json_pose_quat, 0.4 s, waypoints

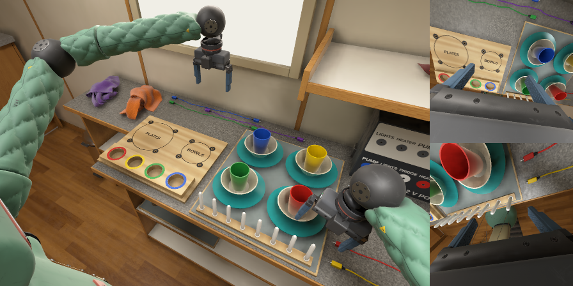R 516 -405 173, -3 23 -97, -14 -96 -22, 110. L 812 66 307, 0 0 -100, 0 -100 0, 110. Base. Camera 137 -334 765, 62 37 -69, 49 -87 -3
{"right": {"position": [0.516, -0.405, 0.173], "rotation": [0.114, -0.991, 0.068, 0.023], "gripper": 0.110}, "left": {"position": [0.812, 0.066, 0.307], "rotation": [0.001, -1.000, 0.000, 0.001], "gripper": 0.110}, "base": [0.000, 0.000, 0.000]}

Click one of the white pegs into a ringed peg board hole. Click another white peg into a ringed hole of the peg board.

{"right": {"position": [0.507, -0.253, 0.176], "rotation": [0.000, -1.000, 0.001, -0.001]}, "left": {"position": [0.810, 0.065, 0.310]}}
